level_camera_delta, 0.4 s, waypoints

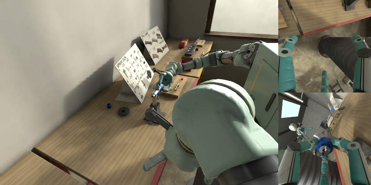R 90 479 742, -45 -1 -89, 4 100 -4, 37, tips 0 -26 146, 24 13 146, -23 14 146. L 76 353 231, -2 92 39, 21 -37 90, 142, tips 0 82 147, 71 -41 147, -71 -41 147. Base. Camera 644, -3 57 82, 100 6 0

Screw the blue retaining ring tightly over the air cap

R500500500437498378485t500507497i489495496m509494496 L500500500500500500500 B500500500
